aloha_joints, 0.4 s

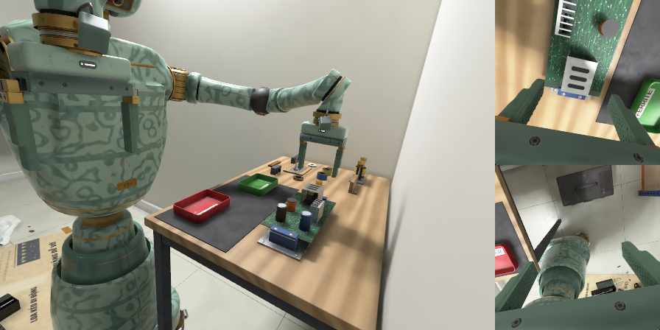R joints 121 51 -93 120 -112 116 -150, 426 -210 228, 0 0 -100, 0 -100 0, 110. L joints 92 34 -70 68 122 -128 -13, 617 268 135, -1 2 -100, -100 1 1, 83. Torso joints 255. Base. Camera 761 -361 316, -48 83 -29, 85 52 8
[1.604, 0.586, -1.213, 1.195, 2.131, -2.232, -0.226, 0.76, 2.120, 0.894, -1.624, 2.086, -1.949, 2.033, -2.623, 1.00, 0.255, 0.000, 0.000, 0.000]

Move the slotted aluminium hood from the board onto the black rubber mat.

[1.503, 0.583, -1.190, 1.210, 2.004, -2.124, -0.288, 0.60, 2.120, 0.895, -1.624, 2.086, -1.949, 2.033, -2.623, 1.00, 0.255, 0.000, 0.000, 0.000]
